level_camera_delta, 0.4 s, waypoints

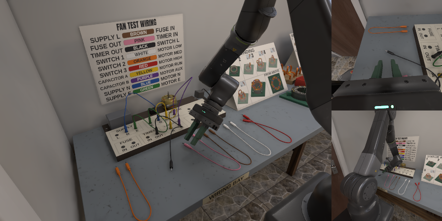R 54 422 521, -60 70 -40, -56 -1 83, 24. Base. Camera 1335, -4 49 87, 100 9 0

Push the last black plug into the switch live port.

R455510515507430498500 B500499500
